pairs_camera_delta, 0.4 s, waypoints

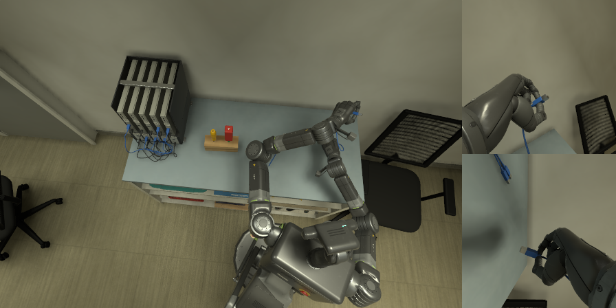R 543 -50 1333, 59 -21 78, -51 -84 17, 0, tips 18 36 106, 20 52 108, 6 45 63, -10 42 56, -22 42 51. L 539 -175 1063, 75 0 67, -24 93 27, 1, tips 18 -35 106, 19 -56 108, 7 -45 63, -10 -43 56, -22 -42 51. Base. Camera 1354, 1 -36 -93

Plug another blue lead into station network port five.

R: position x=-18 y=+32 z=-36 rotation rx=-14.8 ry=-20.7 rz=+13.0 grip=+1 thumb thumb_x=+2 thumb_y=+11 thumb_z=-6 index index_x=+1 index_y=-11 index_z=-7 middle middle_x=+0 middle_y=+0 middle_z=+0 ring ring_x=+0 ring_y=+0 ring_z=+0 little little_x=+0 little_y=+0 little_z=+0 | L: position x=-39 y=+30 z=+109 rotation rx=-9.7 ry=+2.2 rz=-0.5 grip=-1 thumb thumb_x=+1 thumb_y=-12 thumb_z=-6 index index_x=+2 index_y=+11 index_z=-7 middle middle_x=+0 middle_y=+0 middle_z=+0 ring ring_x=+0 ring_y=+0 ring_z=+0 little little_x=+0 little_y=+0 little_z=+0 | base forward=+0 left=+0 turn_left=+0.0
